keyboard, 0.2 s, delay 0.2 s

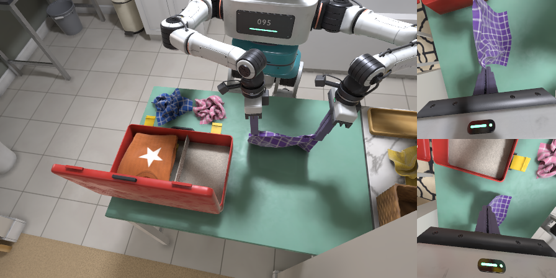R 83 751 467, 7 98 -17, 8 16 98, 2. L 286 749 432, -20 97 -12, 17 16 97, 2. Base. Camera 932, -8 86 50, 100 9 0

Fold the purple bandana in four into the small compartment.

R> a2 r17 s16 k2 e2 l1 L> a1 r17 s17 k1 x2
